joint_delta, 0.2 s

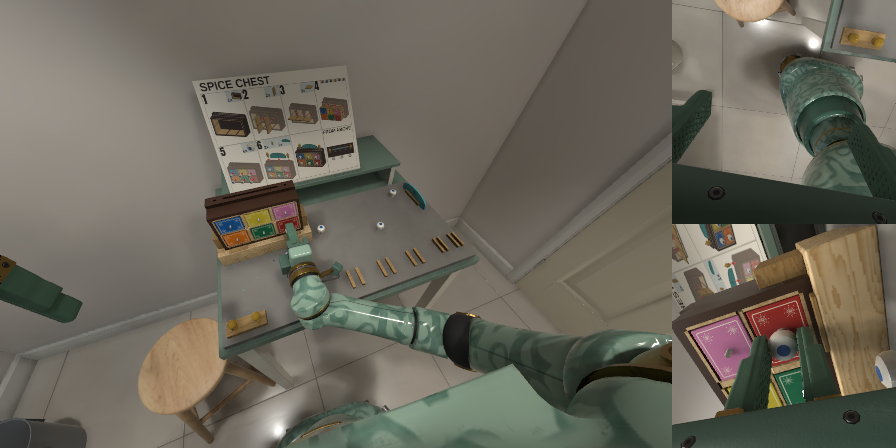R joints 30 12 -64 94 -45 -68 20, 546 -8 896, 100 9 0, -1 10 -100, 22. L joints 147 69 -109 136 161 -119 106, 307 275 1125, 0 0 -100, 0 -100 0, 110. Torso joints 311. Base. Head -16 48. Camera 152 -21 1345, 64 -18 -74, -27 -96 0

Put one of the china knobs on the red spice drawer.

R487494516500492513595496 L499499500500499501500500 B500500500 E501500
